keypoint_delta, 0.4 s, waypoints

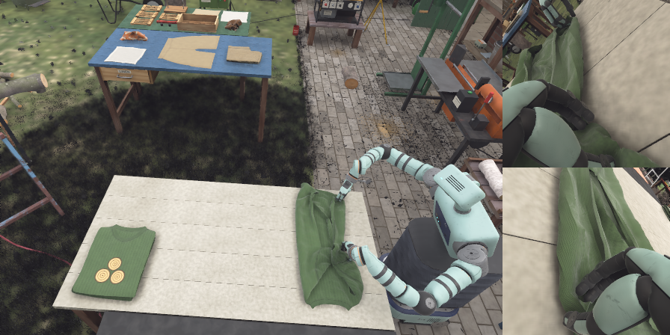R 558 1356 1061, 0 100 0, -74 0 -67, 20, tips 13 24 104, 18 56 105, 3 56 105. L 511 1347 719, 0 100 0, 13 0 -99, 41, tips 13 -13 104, 18 -66 105, 4 -66 105. Base. Camera 1372, 3 73 68, 100 -4 0

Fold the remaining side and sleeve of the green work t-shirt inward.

R499503500487500487516500514t502522491i499485495m500492498 L500500500500500496499500505t500500500i500500500 B500500500
